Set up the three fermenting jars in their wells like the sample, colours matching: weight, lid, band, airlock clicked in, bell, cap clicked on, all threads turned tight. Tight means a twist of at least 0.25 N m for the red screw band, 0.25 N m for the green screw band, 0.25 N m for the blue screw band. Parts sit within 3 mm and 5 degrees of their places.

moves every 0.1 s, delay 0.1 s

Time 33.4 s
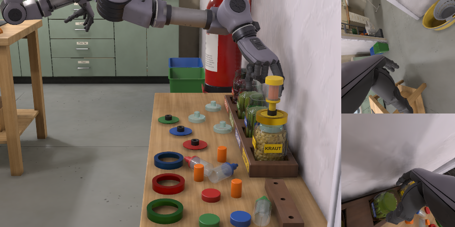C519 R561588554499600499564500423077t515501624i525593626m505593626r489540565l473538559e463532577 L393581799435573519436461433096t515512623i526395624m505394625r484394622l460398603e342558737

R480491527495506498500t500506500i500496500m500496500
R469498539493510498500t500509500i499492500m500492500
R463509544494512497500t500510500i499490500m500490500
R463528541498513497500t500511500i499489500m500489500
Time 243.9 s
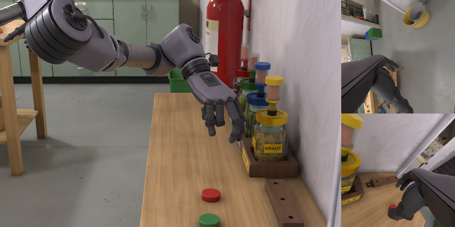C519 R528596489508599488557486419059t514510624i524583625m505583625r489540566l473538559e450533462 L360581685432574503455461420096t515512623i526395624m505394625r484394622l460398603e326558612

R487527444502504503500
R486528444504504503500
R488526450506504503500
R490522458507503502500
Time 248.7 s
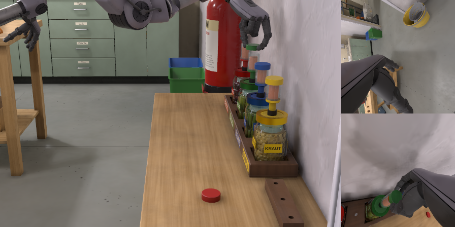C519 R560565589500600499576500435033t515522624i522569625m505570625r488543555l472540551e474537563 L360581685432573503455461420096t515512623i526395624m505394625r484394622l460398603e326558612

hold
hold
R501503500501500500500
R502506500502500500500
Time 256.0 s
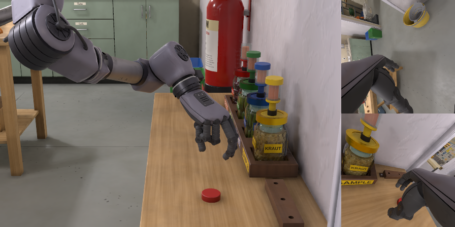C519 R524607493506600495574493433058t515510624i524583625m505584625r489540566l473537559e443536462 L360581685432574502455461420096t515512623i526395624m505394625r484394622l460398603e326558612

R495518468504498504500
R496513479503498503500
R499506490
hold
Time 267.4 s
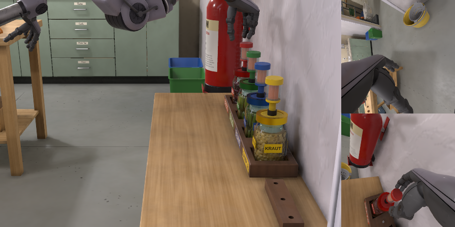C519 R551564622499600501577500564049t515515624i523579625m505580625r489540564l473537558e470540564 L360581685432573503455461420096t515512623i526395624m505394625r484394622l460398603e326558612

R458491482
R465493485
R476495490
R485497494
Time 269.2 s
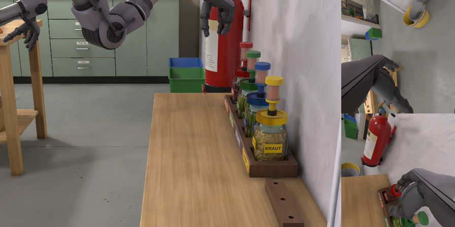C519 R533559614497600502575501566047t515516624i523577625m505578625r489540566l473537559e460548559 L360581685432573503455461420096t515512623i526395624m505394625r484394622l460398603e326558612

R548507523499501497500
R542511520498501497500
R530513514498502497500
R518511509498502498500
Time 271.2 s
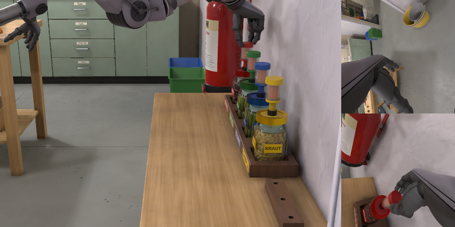C519 R560569626509600500576493564035t515521624i523570625m505571625r489540564l473538557e472537566 L360581685432573503455461420096t515512623i526395624m505394625r484394622l460398603e326558612

R500503510495500500500t501515497i500494499m500494499
R499502512494500500500t501516496i500493499m500493498l500500499
R498502509495500500500t501517496
R498503505497500501500t501518496i499492499m500492498r500500499l500500499
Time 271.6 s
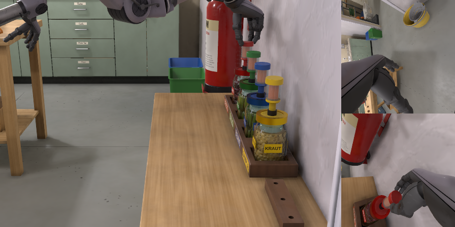C519 R561569629509599495576496564034t515522624i523570625m505571625r489541562l473538556e473533570 L361581685432573503455461420096t515512623i526395624m505394625r484394622l460398603e326558612

R499503501t502520496m500492498
R500504494502500501500
R500505488505500501500t502522495i499491498m500491498
R503505487506500502500t502523494i499490497m500490497
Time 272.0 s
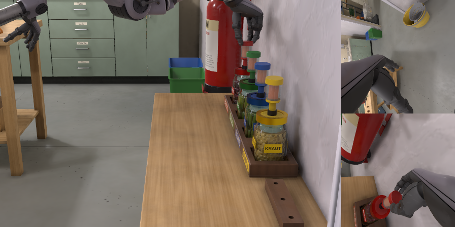C519 R561569629509599493577497564034t515522624i523570625m505571625r489541561l473538555e473533571 L360581685432574503455461420096t515512623i526395624m505394625r484394622l460398603e326558612

R506504490505500504500
R507503495503499505500t503525493i499489497m500489497r500500499l500501499
R506503497501499504500t502526493
R503503498t502527492i499488497m500488496
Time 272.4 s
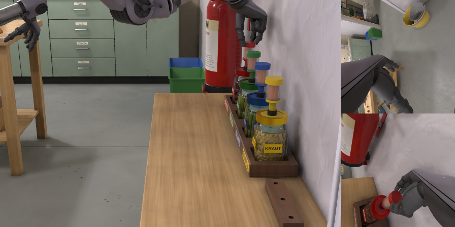C519 R562569626505600500577496564033t515522624i523570625m505570625r489541561l473538555e475534566 L360581685432574503455461420096t515512623i526395624m505394625r484394622l460398603e326558612

Rt502528491r500500499
R496504499499500499500t502529491i499487497m500487496l500500499
R492505499499500497500t502530490
R490505499500500496500t502531490i499485496m500486496r500501499
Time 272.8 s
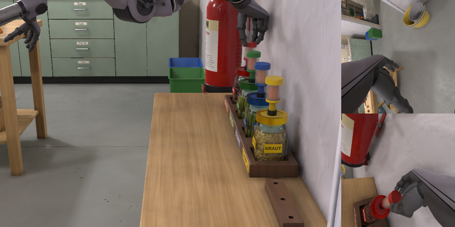C519 R563569626504600500576496564033t516522624i523570625m505570625r488541560l473539554e476534566 L361581685432574503455461420096t515512623i526395624m505394625r484394622l460398603e326558612

R492505499500500497500t502532489
R495505498i499484496m500485495
R498504499t502533488i499483495m500484494r500500499l500500499
Rt502534487
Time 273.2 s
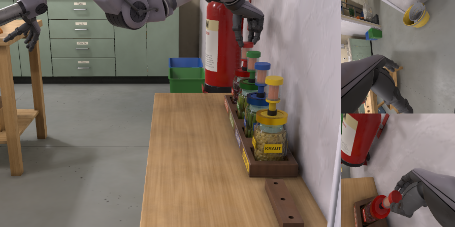C519 R560569626509600501576493564033t515523624i523570625m505571625r488542559l473539554e472538565 L360581685432573503455461420096t515512623i526395624m505394625r484394622l460398603e326558612

Rt502535487i499482495m500483494r500500499l500501499
Rt502528492i499486497m500487496
R499502498t501510498i500495499m500495499l500500501
R499501498t501500500i500501500m500501500r500500501l500499501
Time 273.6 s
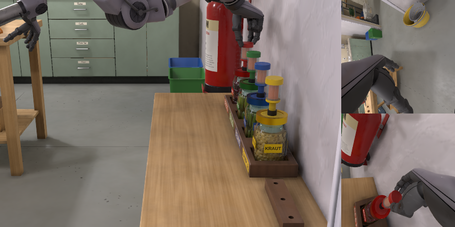C519 R560569626509600501576493564033t515523624i523570625m505571625r488542558l472540553e472537566 L360581685432574503455461420096t515512623i526395624m505394625r484394622l460398603e326558612

R500501499t500499500
Ri500501500m500501500
Rt500500499i500501500m500501500
Rt500498500i500503500m500503500
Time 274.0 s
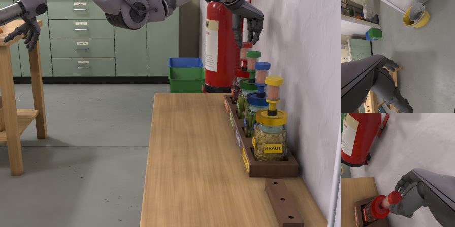C519 R560569626509600500576493564037t515520624i523572625m505572625r488542559l473539553e472537566 L360581685432573503455461420096t515512623i526395624m505394625r484394622l460398603e326558612

Rt500495500i501506500m500506500r500499502l500500501
R500498500t499495500m500505500r500499504l500499504
R500493500t500497500i500503500m500502500r500499505l500499504
R500487500t499500500r500499505l500499504
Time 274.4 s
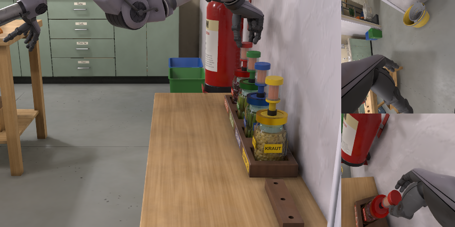C519 R560569625509600500576493564046t515516624i523577625m505577625r488541561l473539555e472537565 L360581685432573503455461420096t515512623i526395624m505394625r484394622l460398603e326558612

R500487500t500501500
R500489500l500500502
hold
hold
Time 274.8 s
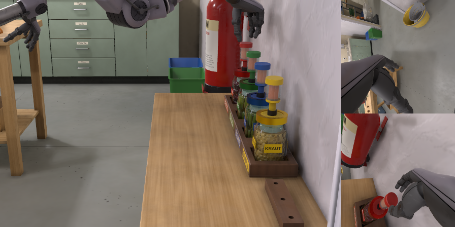C519 R560564625509600500576493564047t515516624i523578625m505577625r489540566l473538559e472537566 L360581685432573503455461420096t515512623i526395624m505394625r484394622l460398603e326558612

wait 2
R499499499
R490495491
R480492482
R470492474
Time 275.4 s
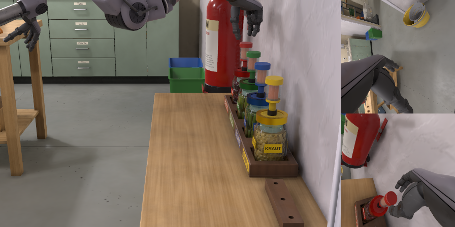C519 R558563624509600500576493564046t515516624i523578625m505577625r489540566l473538560e471538565 L360581685432574503455461420096t515512623i526395624m505394625r484394622l460398603e326558612

R465492468
R462492465
R464493467
R467493471
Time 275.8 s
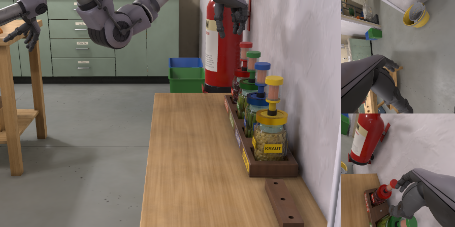C519 R545559612509600501576492564046t515516624i523578625m505577625r489540566l473538560e462548557 L360581684432573503455461420096t515512623i526395624m505394625r484394622l460398603e326558612

R473495476
R482496484
R489498490
R495499495
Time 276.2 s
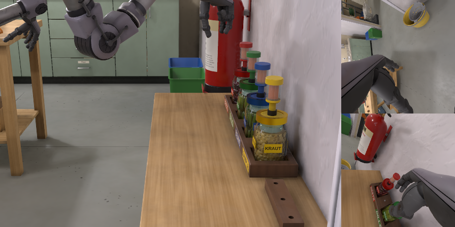C519 R533557601509600500576493564046t515516624i523578625m505577625r489540566l473538560e454554551 L360581684432573503455461420096t515512623i526395624m505394625r484394622l460398603e326558612

hold
R500500500
hold
hold
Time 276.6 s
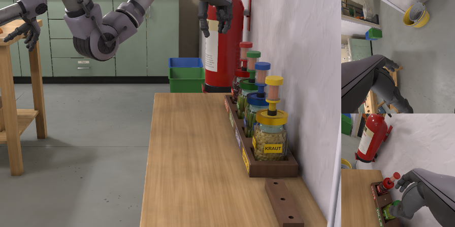C519 R532557600509600500576493564046t515516624i523578625m505577625r489540566l473538560e453554550 L360581685432573503455461420096t515512623i526395624m505394625r484394622l460398603e326558612

hold
hold
hold
hold
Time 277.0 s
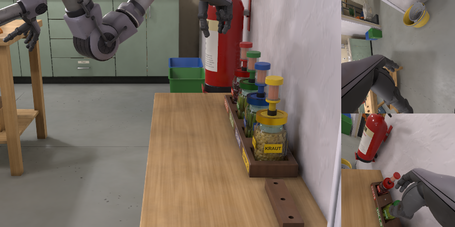C519 R532557600509600500576493564046t515516624i523578625m505577625r489540566l473538560e453554550 L360581685432573503455461420096t515512623i526395624m505394625r484394622l460398603e326558612

hold
hold
hold
hold
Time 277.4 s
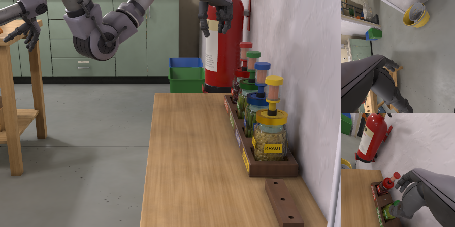C519 R532557600509600500576493564046t515516624i523578625m505577625r489540566l473538560e453554550 L360581685432573503455461420096t515512623i526395624m505394625r484394622l460398603e326558612

done
